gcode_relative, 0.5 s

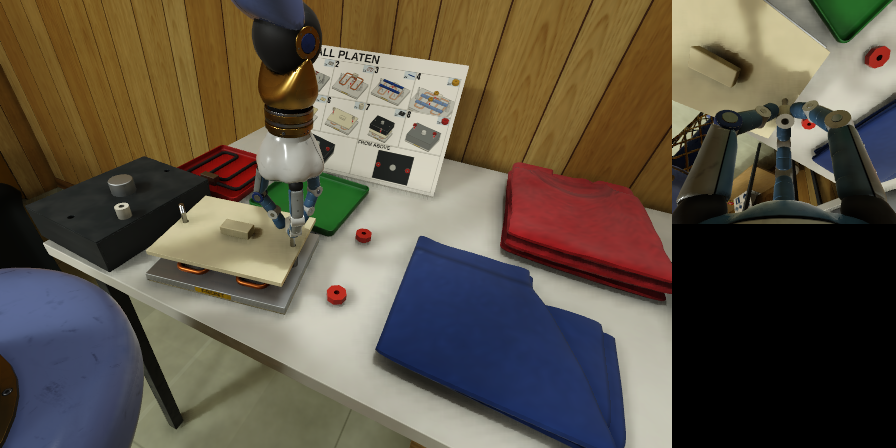R 466 -52 104, 2 0 -100, 20 -98 0, 15, tips 0 -15 146, 15 8 146, -13 7 146. Camera 109 -271 416, 74 30 -60, 42 -90 7

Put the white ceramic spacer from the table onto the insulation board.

G91 G1 X0.4 Y0.2 Z-19.6 A0.0 B0.3 C0.0 S0.7
